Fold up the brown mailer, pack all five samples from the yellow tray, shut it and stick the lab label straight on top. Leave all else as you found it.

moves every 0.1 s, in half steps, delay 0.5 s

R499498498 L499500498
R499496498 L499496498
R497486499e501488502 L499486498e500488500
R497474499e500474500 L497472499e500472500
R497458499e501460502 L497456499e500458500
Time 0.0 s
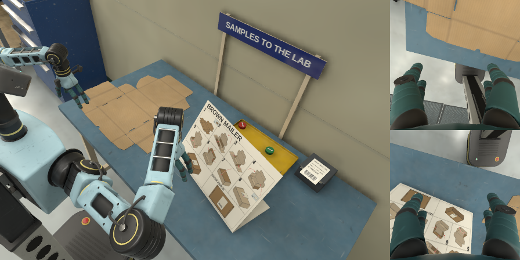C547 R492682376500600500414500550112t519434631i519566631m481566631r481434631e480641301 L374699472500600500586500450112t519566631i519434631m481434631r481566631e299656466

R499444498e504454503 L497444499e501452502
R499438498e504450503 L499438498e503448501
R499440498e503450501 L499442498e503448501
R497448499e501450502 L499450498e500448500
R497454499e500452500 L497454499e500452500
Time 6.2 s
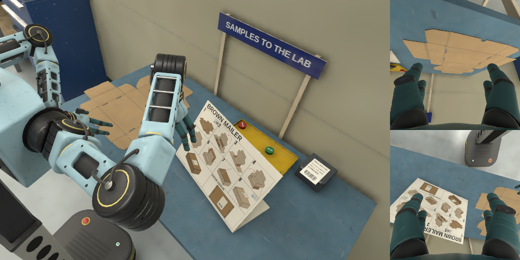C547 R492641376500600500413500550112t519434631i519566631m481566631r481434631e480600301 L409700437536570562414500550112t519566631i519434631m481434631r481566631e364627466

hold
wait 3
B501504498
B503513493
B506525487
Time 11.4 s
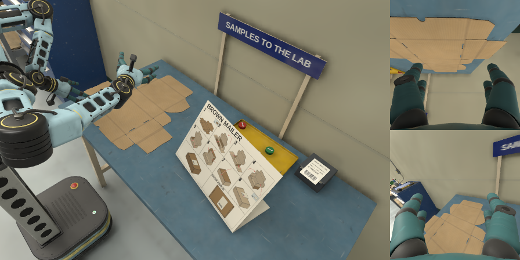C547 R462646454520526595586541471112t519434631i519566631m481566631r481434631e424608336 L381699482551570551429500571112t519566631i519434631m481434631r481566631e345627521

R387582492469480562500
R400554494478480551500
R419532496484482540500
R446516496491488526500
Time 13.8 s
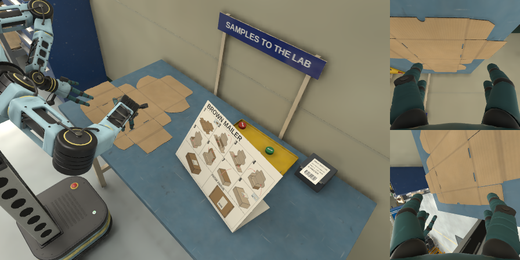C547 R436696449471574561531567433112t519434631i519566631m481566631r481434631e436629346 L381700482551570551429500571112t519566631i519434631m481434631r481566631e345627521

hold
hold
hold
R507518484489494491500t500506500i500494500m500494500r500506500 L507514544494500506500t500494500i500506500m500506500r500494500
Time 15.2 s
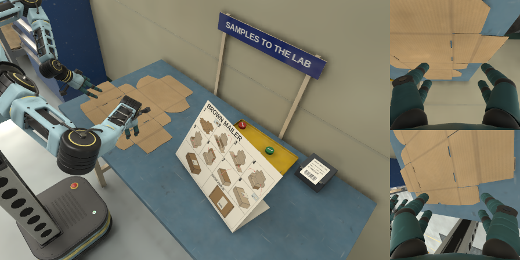C547 R441708441478589539549545425082t519450633i519548633m481548633r481452633e437633349 L386708507542580543429500570082t519550633i519452633m481452633r481548633e323621535

R524554456468482476500 L527538633484500515500e518530493
R516538470476488481500 L527540633483500514500
R507522484 L525542625483500514500i500499500m500499500
R500528497 L516550585
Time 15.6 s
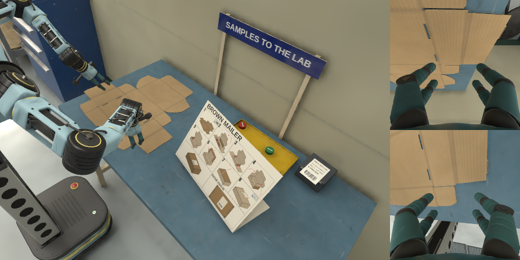C547 R446718432488598518562522424083t519449631i519548632m481548632r481452632e438638352 L391716530534588534430500571082t519550632i519452632m481452632r481548632e314625538

R499542501 L508554540
R497546503 L500550506
R497536503 L499538493
R497518506 L497520489
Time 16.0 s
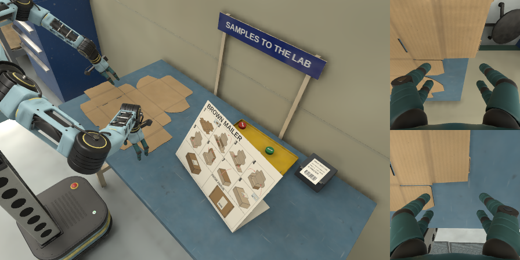C547 R450727426499600501570501429088t519448631i519552631m481552631r481448631e439642356 L395723553525593525430500571087t519552631i519449631m481449631r481552631e318631536

R499508510 L497508486
R497500514 L497502483
R496498513 L494502483
R484498507 L483502483
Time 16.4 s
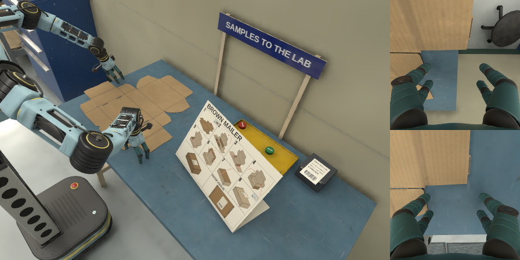C547 R450733426500600500570500429088t519448631i519552631m481552631r481448631e439646358 L397732561522595522430501571087t519552631i519448631m481448631r481552631e323638533

R470500498 L469502486
R453500493 L451502484
R442500487 L438502483500500503500e460482517
R434498484500498500500 L431502481i500499500e452480517
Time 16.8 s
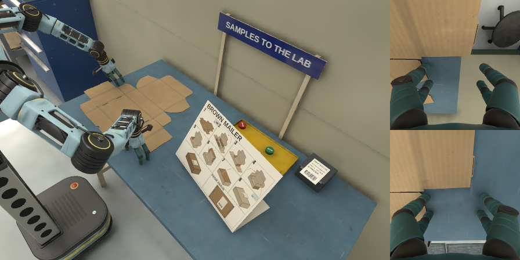C547 R450735428500600500570500429088t519448631i519552631m481552631r481448631e439647359 L397733559523595522430501571087t519552631i519448631m481448631r481552631e322638533

R429500483 L427502480
R428500484 L422502478e432496514
R428500484t500498500 L421502480e429502511
R429500485 L424502480i500499500
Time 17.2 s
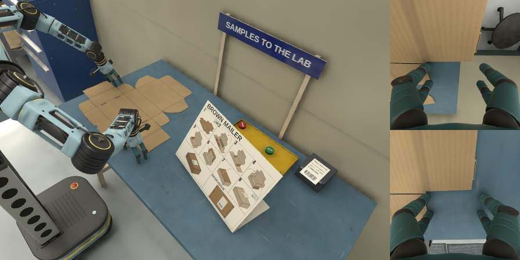C547 R445735427500600500570500429087t519449631i519552631m481552631r481449631e438647358 L392733557523595522429501571087t519552631i519449631m481448631r481552631e317636536

R432500485 L429502483
R442500487t500497500r500498500 L438504483500498500500
R452500488 L449504485i500498499
R470500493r500499500 L466504488
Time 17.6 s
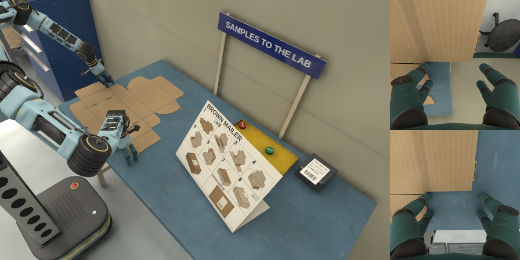C547 R434735425501600500571500430086t519449631i519552631m481552631r481449631e437647355 L380733554522595522429500571087t519552631i519449631m481448631r481552631e306634538

R483500494 L480502494500500503500i500497499
R494494491 L491496503
R497484486 L497484511i500497500
R499454482 L498456516
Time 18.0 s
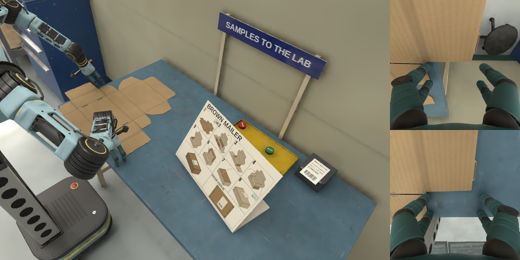C547 R423735422501600500571500430087t518449631i519552631m481552631r481448631e436648354 L369733551523595522429501570087t519552631i519449631m481448631r481552631e296633539

R499432482t500501500 L498430516i500500501
R499440487 L499438510i500501501
R497466491 L497464506
Li500501500
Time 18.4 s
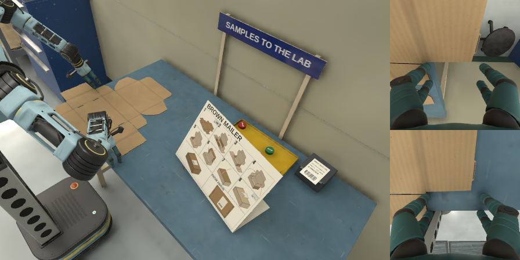C547 R420734421500600500571500430089t518447631i519552631m481552631r481448631e436647353 L366733551522595522428501570088t519552631i519447630m481448631r481552631e294633539

Li500501500
hold
hold
hold
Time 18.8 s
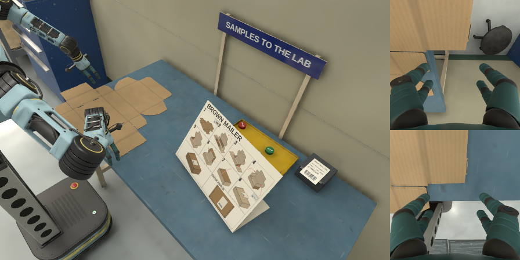C547 R420725418501600500571500430088t518447631i519552631m481552631r481448631e436640350 L366724553522595522429500570089t519552631i519447631m481448631r481552631e290629539

R500500497
hold
hold
hold
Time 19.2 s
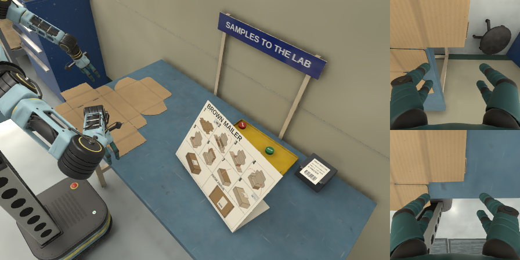C547 R420725418500600500571500430088t518447631i519552631m481552631r481448631e436640350 L366723554522595522429500570088t519552631i519448631m481448631r481552631e290628539

R520494534508504506500t500505500i500495500m500495500r500505500 L543498486507500493500t500507500i500494500m500494500r500507500
R542490571517508511500t500511500i500489500m500489500r500511500 L585498472513502487500t500512501i500486500m500486500r500514500e565508503
R562486599524512516500t500511500i500489500m500489500r500511500 L620496463519502482500t500512500
R567486605525514517500t500506500i500496500m500496500r500504500e517522540 L630496461520502480500t500508499
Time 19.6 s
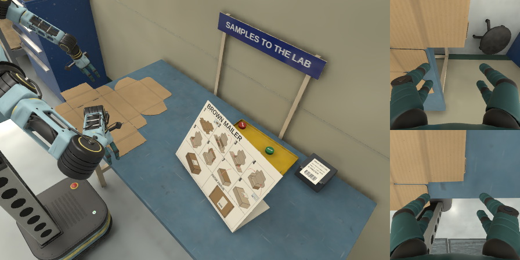C547 R421725418500600500571500430088t518447631i519552631m481552631r481448631e436640349 L366723554522595522429500570088t519552631i519448631m481448631r481552631e290628539

R566486607527516519500t500507500i500489500m500489500r500511500 L632496460520500480500t500503499
R563484607527516519500t500504500i500496500m500496500r500504500 L629496457519500479500
R561484608528514517500t500501500i500499500m500499500r500501500 L629494457520500478500
R561484608527514516500t500500499i500501500m500501500r500500499 L629494457520502478500
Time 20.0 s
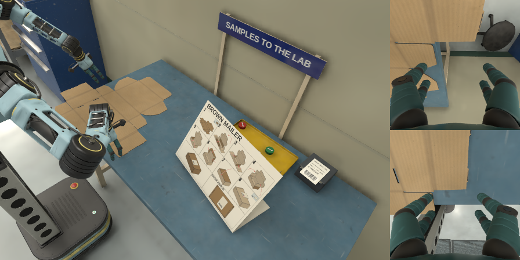C547 R426724427495600507568508427071t518457631i519544631m481544631r481456631e437642352 L377723551527592527429500570110t519563632i519436631m481437632r481563631e298630539

R564484608527514516500 L630496459521502479500e598534454
R564486608527516516500t500501500r500501500 L629496460521502479500e602534444
R564486608528516517500 L629494460521500479500e602534433
R563486607528516517500 L621494460519500479500
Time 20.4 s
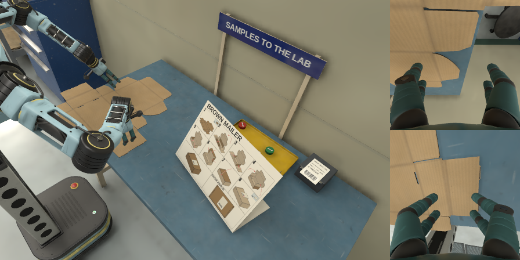C547 R437721446485596522560526424060t518462631i519538631m481538631r481462632e440647360 L399723544537585537429500570112t519566631i519434631m481434631r481566631e315635536

R563484607527516516500 L585494470513500485500
R560486607527516516500 L543496483
R560486607527516516500 L510498496504500496500
R556486602525516514500
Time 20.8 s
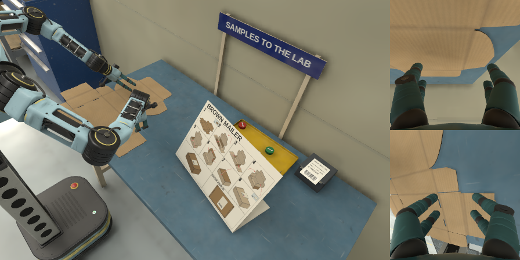C547 R448719465478590538549543425060t518462631i519539631m481539631r481462631e441653372 L422722538546576546430500571112t519566631i519434631m481434631r481566631e332641528

R538490572518510510500
R518496538 L497498500
R504498510
hold
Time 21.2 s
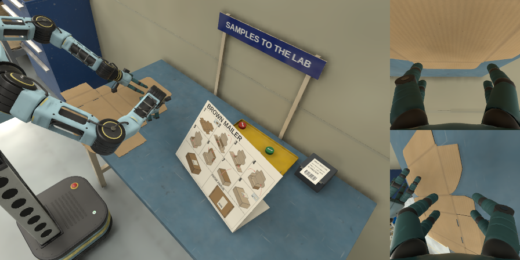C547 R459716483473580553537560429060t518462631i519539631m481539631r481462631e440658387 L433722534551570550429500571112t519566631i519434631m481434631r481566631e340645521

R497498497500502497500
hold
hold
hold
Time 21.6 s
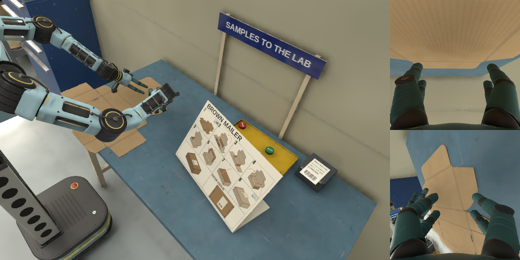C547 R465715493471574560531567433060t518462631i519539631m481539631r481462631e439660396 L433722534551570551430500571112t519566631i519434631m481434631r481566631e340645521

hold
hold
hold
hold
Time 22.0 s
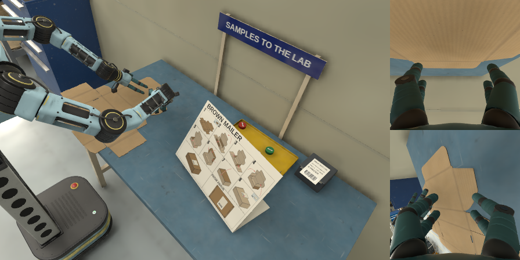C547 R465715493472575561531567432060t518462631i519539631m481539631r481462631e439660396 L433722534551569551429500571112t519566631i519434631m481434631r481566631e340645521

hold
R496528499 L497514500
R496554499 L499530499
R496554499 L499544499500502500500
L499544499
L497536500
L497528497
R497498497 L497522497
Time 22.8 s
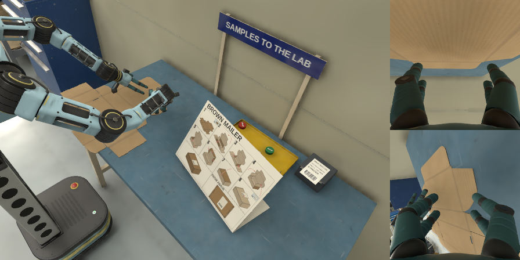C547 R465719493472575561531567432060t518462631i519539631m481539631r481462631e438661397 L433724534551569551429500571112t519566631i519434631m481434631r481566631e340646520

L496518499
L496512499
Li500501500
hold
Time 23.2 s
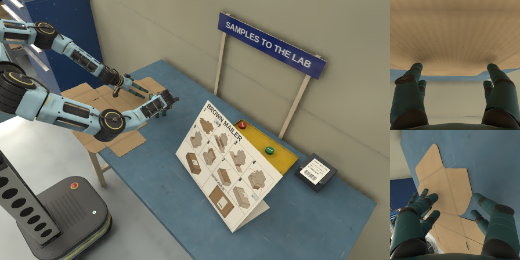C547 R465723493472575561531567432060t518462631i519539631m481539631r481462631e437662399 L434730534551570550430500572112t519566631i519434631m481434631r481566631e342650516

hold
Lt502500501
hold
R500498503
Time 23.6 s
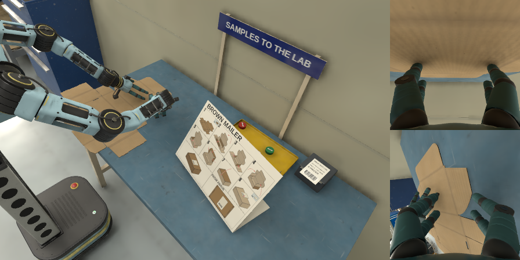C547 R464723492472575561531567432060t518462631i519539631m481539631r481462631e437662399 L434732534552569550430501571112t517566631i519433631m481434631r481566631e342651515

hold
Lt503499500
hold
R499500501
hold
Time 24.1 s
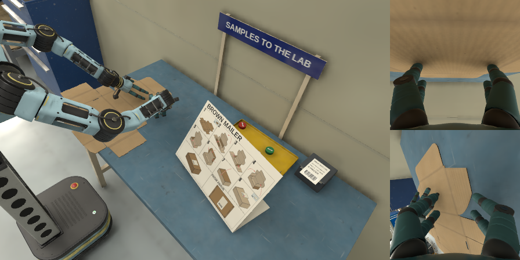C547 R464723492472575561531567432060t518462631i519539631m481539631r481462631e437662399 L434732534551569551430501571112t517566631i519434631m481434631r481566631e342651515

R497502503
R494516511 Lt503499500i500502501
R491532520
R490536521
R491528517 Lt503499500
R493514513
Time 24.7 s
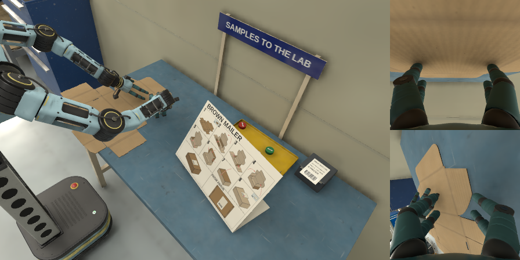C547 R465723493472575561531567432060t518462631i519539631m481539631r481462631e437662399 L434731534551569551430500571112t518566631i519433631m481434631r481566631e342651515

R491506514
R491504517
R490504518
R490502515i500501500m500501500 Lt503499501i500503501
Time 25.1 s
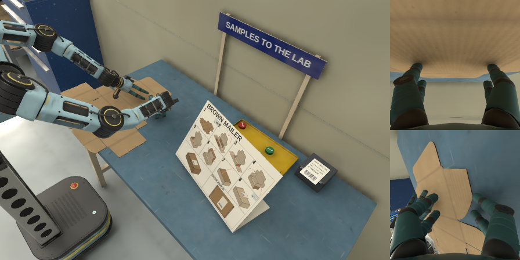C547 R463728496472574561531567432060t518462631i519539631m481539631r481462631e434663405 L434731534551569550430500571112t518566631i519433631m481434631r481566631e342651515

hold
R493500510503500503500i500499500
R493496507507500504500 Li500502501
R493488504514498503500
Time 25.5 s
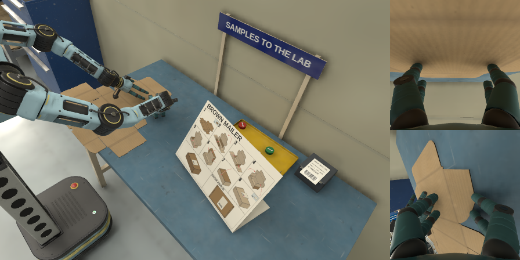C547 R463729498473575560531566432060t518462631i519538631m481537631r481462631e434663407 L434731534552569550430500571112t518566631i519433631m481434631r481566631e342651515

R490478501520498500500i500496501
R489472500527496496500i500494501e503514452
R484468498531494492500i500492501m500496500
R483470500533490490500i500490500m500494499 Lt503498501
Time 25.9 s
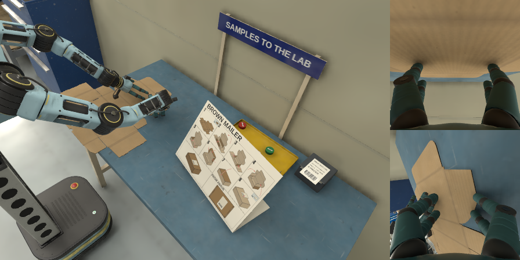C547 R462728499473575561531567432063t518462631i519541630m481540631r481462631e434663408 L434731534552569550430500572112t519567631i519434631m481434631r481566631e342651515

R482470501534488492500i500488500m500493499 Li500502501
R479470504531486495500i500486500m500493499 Lt503497501
R477472505530484496500i500485500
R474474511527480496500i500483500m500500501
